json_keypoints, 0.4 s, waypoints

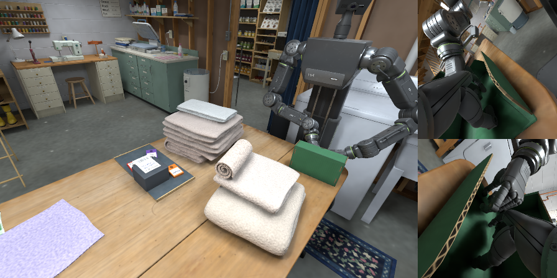R 329 121 13, 43 -10 -90, 24 97 0, 49, tips 11 -1 104, 13 83 104, 5 37 62, -8 34 55, -18 33 50. L 280 185 10, 23 -20 -95, -6 97 -22, 18, tips 12 -18 89, 14 -62 91, 5 -37 63, -8 -34 55, -18 -33 50. Base. Camera 1342 330 654, -63 -59 -51, -70 71 3
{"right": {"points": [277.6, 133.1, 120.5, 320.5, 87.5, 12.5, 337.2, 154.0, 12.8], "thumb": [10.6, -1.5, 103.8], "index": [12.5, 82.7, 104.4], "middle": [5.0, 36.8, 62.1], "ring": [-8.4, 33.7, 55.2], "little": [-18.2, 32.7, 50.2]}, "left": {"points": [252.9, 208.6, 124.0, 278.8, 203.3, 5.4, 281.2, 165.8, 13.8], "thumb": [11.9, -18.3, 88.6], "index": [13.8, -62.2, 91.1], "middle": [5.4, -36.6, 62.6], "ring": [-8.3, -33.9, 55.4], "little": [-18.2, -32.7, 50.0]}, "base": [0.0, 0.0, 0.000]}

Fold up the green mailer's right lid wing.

{"right": {"points": [279.0, 132.4, 107.0, 322.4, 93.7, -1.4, 335.0, 146.4, -1.6], "thumb": [20.1, 8.5, 103.8], "index": [21.5, 76.6, 105.4], "middle": [5.0, 36.7, 61.9], "little": [-18.0, 32.7, 50.3]}, "left": {"points": [254.1, 211.0, 135.0, 279.6, 207.0, 15.8, 282.4, 164.4, 25.9], "thumb": [16.1, -12.8, 94.0], "index": [13.8, -62.3, 91.2], "middle": [5.4, -36.6, 62.7], "ring": [-8.3, -33.9, 55.5], "little": [-18.0, -32.7, 50.1]}}
